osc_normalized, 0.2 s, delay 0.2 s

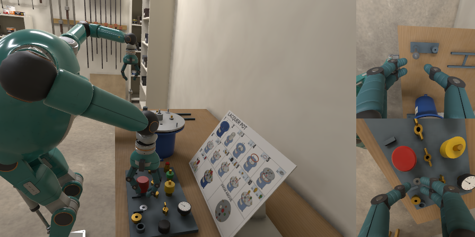R 384 -442 74, 1 0 -100, 94 -35 1, 18, tips 0 -18 146, 12 17 147, -12 17 147. L 395 423 248, 1 0 -100, 100 -1 1, 34, tips 0 26 145, 12 -25 147, -12 -25 146. Base. Camera 296 -1024 561, 27 89 -37, 96 -26 9

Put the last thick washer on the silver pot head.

[-0.009, -0.045, -0.067, 0.002, -0.002, 0.103, 0.71, 0.000, 0.000, 0.000, 0.000, 0.000, 0.000, 0.000, 0.000, 0.000, 0.000, 0.000, 0.000, 0.000, 0.000, 0.000, 0.46, 0.000, 0.000, 0.000, 0.000, 0.000, 0.000, 0.000, 0.000, 0.000, 0.000, 0.000, 0.000]
